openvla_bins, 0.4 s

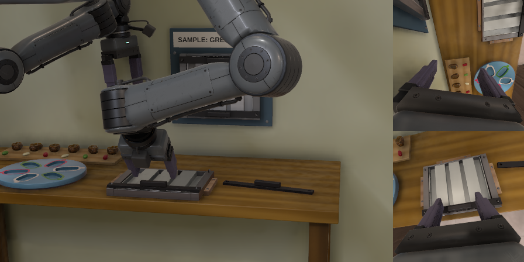R -91 84 1421, 16 58 80, 97 3 -22, 73. L -181 -116 1665, 12 97 19, -51 23 -83, 94. Camera 460, -2 -97 -23

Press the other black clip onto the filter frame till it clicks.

180 114 129 129 140 131 198 128 128 128 128 128 128 255
